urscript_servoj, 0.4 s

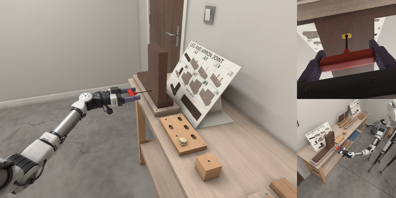R joints -70 37 44 73 72 53 74, 858 298 89, 91 -42 1, 42 91 -7, 83. Torso joints 648. Base. Camera 410 -303 507, 57 64 -52, 74 -67 -2
servoj([-1.2252, 0.6389, 0.7715, 1.2801, 1.2643, 0.9219, 1.2835])
rq_move(62)
set_torso([0.648])
set_base([0.000, 0.000, 0.0000])

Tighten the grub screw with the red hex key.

servoj([-1.1850, 0.6193, 0.6974, 1.2785, 1.3162, 0.9526, 2.1904])
rq_move(92)
